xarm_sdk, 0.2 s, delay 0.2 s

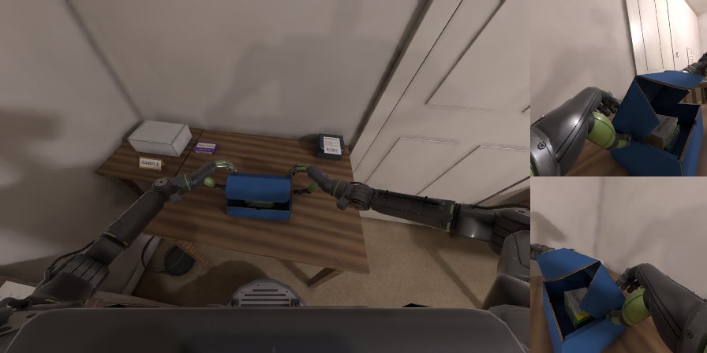R 476 -105 884, 16 74 -65, 75 34 57, 49, tips 15 15 124, 20 80 125, 4 79 125, -12 79 122, -28 81 110. L 503 132 873, 10 -80 -59, -63 41 -66, 48, tips 17 -17 124, 21 -81 126, 4 -80 125, -12 -80 121, -27 -82 109. Base. Head 0 52. Camera 97 -1 1411, 61 0 -79, 0 -100 0
right.set_servo_cartesian([475.6, -105.1, 884.4, 138.9, -30.0, 138.3])
right.set_gripper_position(434)
right.move_thumb(14.9, 15.3, 124.4)
right.move_index(20.5, 79.7, 125.0)
right.move_middle(4.1, 78.9, 125.2)
right.move_ring(-12.4, 79.2, 121.6)
right.move_little(-27.7, 81.3, 109.6)
left.set_servo_cartesian([503.1, 131.7, 873.1, -131.7, -27.7, -150.4])
left.set_gripper_position(428)
left.move_thumb(16.5, -17.0, 123.8)
left.move_index(20.8, -80.8, 125.6)
left.move_middle(4.1, -80.0, 125.2)
left.move_ring(-12.3, -80.2, 121.5)
left.move_little(-27.4, -82.5, 109.3)
base.move(0.0, 0.0, 0.0)
head.move(-0.1, 52.1)

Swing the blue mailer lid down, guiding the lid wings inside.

right.set_servo_cartesian([469.0, -108.4, 907.6, 146.2, -28.8, 129.7])
right.set_gripper_position(830)
right.move_thumb(15.8, -7.9, 124.5)
right.move_index(20.9, 103.1, 125.1)
right.move_middle(4.1, 102.7, 125.3)
right.move_ring(-12.4, 101.1, 121.7)
right.move_little(-27.7, 102.6, 103.6)
left.set_servo_cartesian([500.5, 130.5, 866.1, -132.1, -27.6, -150.3])
left.set_gripper_position(313)
left.move_thumb(16.0, -28.7, 122.2)
left.move_index(20.8, -72.0, 124.6)
left.move_middle(4.1, -75.5, 124.3)
left.move_ring(-12.3, -75.1, 121.4)
left.move_little(-27.4, -77.4, 109.3)
base.move(0.1, 0.0, 0.0)
